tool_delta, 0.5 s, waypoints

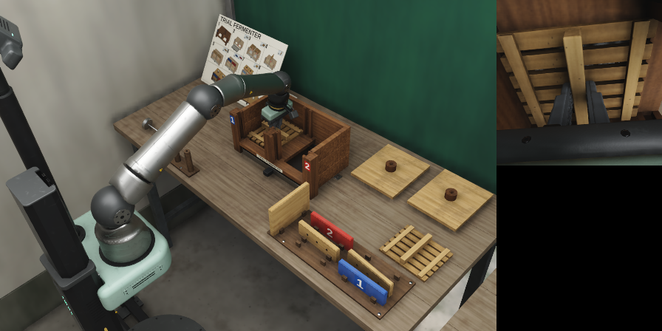R -3 1160 1498, -12 98 14, -76 1 -66, 15. Base. Camera 1234, -6 66 75, 100 9 0

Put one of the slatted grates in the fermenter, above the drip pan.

R500500500500500500522 B500500500
